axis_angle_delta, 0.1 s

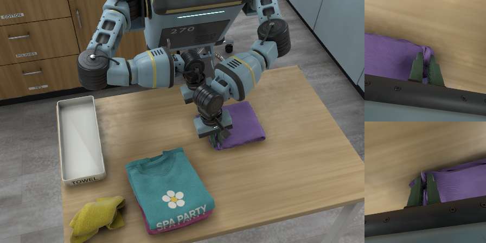R 417 -49 799, 16 19 -97, -2 98 19, 8. L 563 -44 800, 4 20 -98, -1 -98 -20, 10. Base. Camera 1328 -361 1828, -64 17 -75, 24 97 1

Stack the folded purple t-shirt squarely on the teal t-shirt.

right position: 0.1 0.2 0.4; rotation: -0.18 0.95 0.25 0.3; gripper: 0.7
left position: 0.1 0.5 0.1; rotation: -0.67 0.75 0.00 0.2; gripper: 0.5
base: 0.0 0.0 0.0
